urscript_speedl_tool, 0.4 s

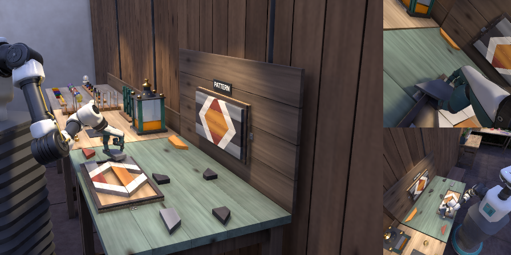R -342 555 1606, 3 100 2, 80 -4 60, 29, tips 15 16 124, 16 75 125, 7 45 62, -10 43 56, -22 42 51. Base. Camera 622, 0 27 96, 100 1 0

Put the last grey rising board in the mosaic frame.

speedl(in_tool([-0.039, -0.139, -0.006, 0.00, 0.00, -0.03]), a=5)
rq_move(220)
set_thumb([0.000, 0.000, 0.000])
set_index([0.000, 0.000, 0.000])
set_middle([0.000, 0.000, 0.000])
set_ring([0.000, 0.000, 0.000])
set_little([0.000, 0.000, 0.000])
set_base([0.000, 0.000, 0.000])
